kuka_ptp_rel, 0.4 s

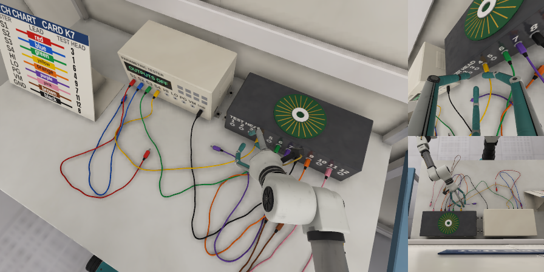R joints 108 70 -103 95 -79 39 -11, 716 -272 90, 64 38 -67, -57 -35 -74, 35, tips 0 -24 199, 21 12 199, -21 12 199. Torso joints 253. Base. Camera 386 -288 724, 40 21 -89, 47 -88 0

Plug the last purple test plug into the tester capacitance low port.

PTP_REL {A1 -6.21, A2 -3.51, A3 5.39, A4 -9.68, A5 17.22, A6 9.69, A7 -28.06}
GRIP(34.6)
